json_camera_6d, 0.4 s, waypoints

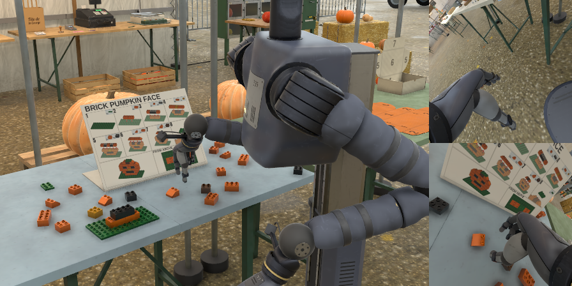R -108 103 1671, 0 95 33, -37 -30 88, 32, tips 15 14 124, 15 79 125, 6 43 74, -10 41 65, -21 39 59. L 71 387 1082, 6 93 36, 97 -14 21, 96, tips 15 12 123, 21 -106 124, 4 -106 125, -13 -107 122, -28 -104 102. Base. Camera 1523, 0 -94 -34
{"right": {"position": [-0.108, 0.103, 1.671], "rotation": [-0.928, 0.121, -0.353, -0.373, -0.303, 0.877], "gripper": 0.032, "thumb": [0.015, 0.014, 0.124], "index": [0.015, 0.079, 0.125], "middle": [0.006, 0.043, 0.074], "ring": [-0.010, 0.041, 0.065], "little": [-0.021, 0.039, 0.059]}, "left": {"position": [0.071, 0.387, 1.082], "rotation": [-0.246, -0.339, 0.908, 0.967, -0.143, 0.209], "gripper": 0.096, "thumb": [0.015, 0.012, 0.123], "index": [0.021, -0.106, 0.124], "middle": [0.004, -0.106, 0.125], "ring": [-0.013, -0.107, 0.122], "little": [-0.028, -0.104, 0.102]}, "base": [0.000, 0.000, 0.000]}

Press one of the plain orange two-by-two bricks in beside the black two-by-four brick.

{"right": {"position": [-0.003, 0.068, 1.799], "rotation": [-0.981, 0.068, -0.183, -0.195, -0.328, 0.924], "gripper": 0.032, "thumb": [0.015, 0.014, 0.124], "index": [0.015, 0.079, 0.125], "middle": [0.006, 0.044, 0.074], "ring": [-0.010, 0.041, 0.065], "little": [-0.021, 0.039, 0.059]}, "left": {"position": [0.071, 0.387, 1.082], "rotation": [-0.246, -0.338, 0.908, 0.967, -0.142, 0.209], "gripper": 0.096, "thumb": [0.015, 0.012, 0.123], "index": [0.021, -0.106, 0.124], "middle": [0.004, -0.106, 0.125], "ring": [-0.013, -0.107, 0.122], "little": [-0.028, -0.104, 0.102]}, "base": [0.000, 0.000, 0.000]}
